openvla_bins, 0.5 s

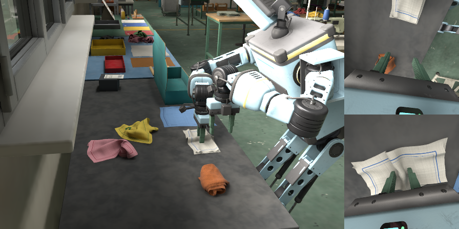R 124 103 1529, -3 92 39, -17 -39 90, 32. L 179 57 1293, -2 92 40, 98 -6 19, 60. Base. Camera 710, 2 -92 -40

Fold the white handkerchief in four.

128 128 128 128 128 128 34 128 128 128 128 128 128 139 128 128 128
